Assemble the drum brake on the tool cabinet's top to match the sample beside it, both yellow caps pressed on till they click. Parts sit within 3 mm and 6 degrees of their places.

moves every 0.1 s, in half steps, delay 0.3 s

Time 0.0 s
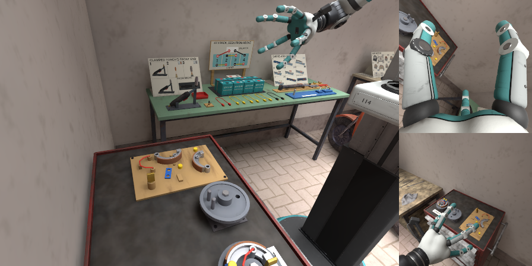C532 R564518433411529464462500593158t500410647i585472647m553573647r447573647l415472647e675434402

hold
B504499500
B513496500
B525492500
B536488499
B543486499
B546485500
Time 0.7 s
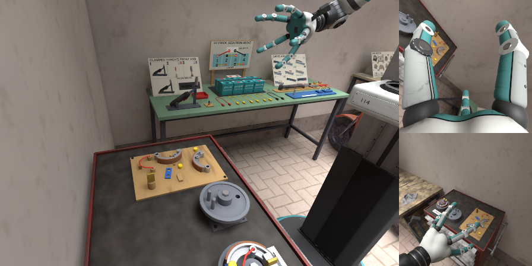C532 R560518432411529464462500593158t500410647i585472647m553573647r447573647l415472647e670434402

B544486500
B537488499
B527491499
B515495500
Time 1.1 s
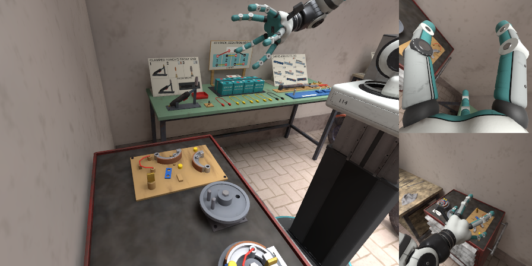C532 R538519429411529464462500593158t500410647i585472647m553573647r447573647l415472647e650434399

hold
hold
R504498500
hold
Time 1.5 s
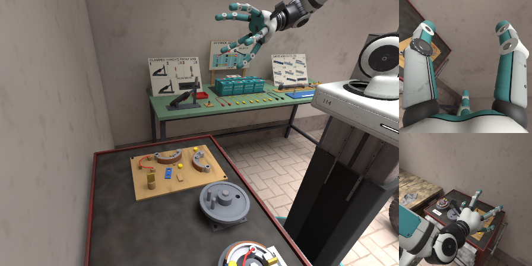C532 R530519429411529464463500593158t500410647i585472647m553573647r447573647l415472647e642434398

hold
hold
hold
hold
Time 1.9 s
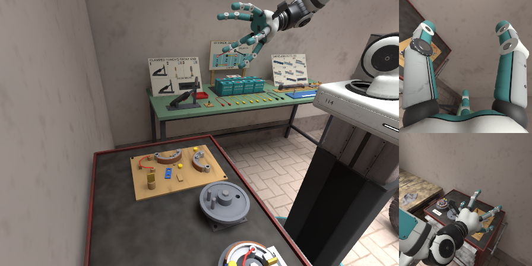C532 R531518429411529464463500593158t500410647i585472647m553573647r447573647l415472647e642434398

hold
Ri505499498l495499498
Ri513496493l487496493
Ri519494489l481494489
Ri518494489l482494489
Ri513496491l487496491
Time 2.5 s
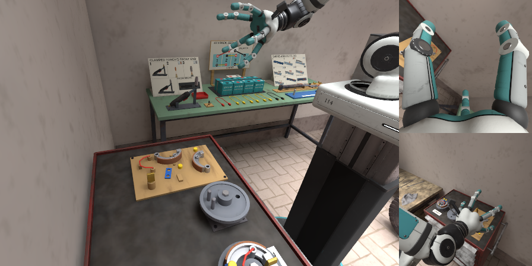C532 R531518429411529464463500593158t500410647i588472646m553573647r447573647l412472646e642434398

Ri510497492l490497492
hold
Ri504499496l496499496
Rt500502500i502499498m499499500r501499500l498499498
